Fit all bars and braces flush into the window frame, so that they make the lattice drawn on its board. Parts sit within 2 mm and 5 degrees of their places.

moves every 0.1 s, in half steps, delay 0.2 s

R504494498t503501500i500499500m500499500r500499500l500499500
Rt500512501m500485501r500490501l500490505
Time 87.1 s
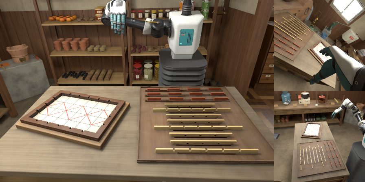C530 R482553504500600500493500400096t515488623i521606624m504606625r487607622l472604602e456549590

Rt498523502i501486503m500483501r499483503l497486506
Rt498536502i502483504m499485501r497483502l496485506
Rt500532500i501483503m499487501r497483501l497485504
Ri500483501m500488501r499483500l498485503
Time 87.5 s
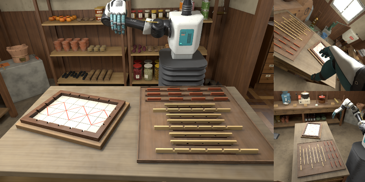C530 R482553504500600500493500400075t515504625i522597626m504592626r487594624l470593608e456549590

Ri499483500m500488500r501484498l500485502
Ri499483499m500488499r502484497l502486501
Ri499486498m500488499r502485496l504486500
Rm501488499r502485495l505487499
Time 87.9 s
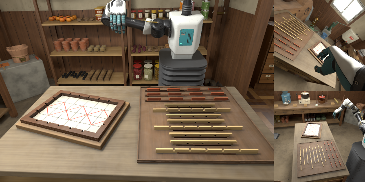C530 R482553504500600500493500400030t515531625i522575628m503577627r485573623l468574611e456549590

Ri500494498m501491499r502486494l505487498
Ri500497499r502486493l505487497
Rr501487492l505488496
Rr501488492l505488495
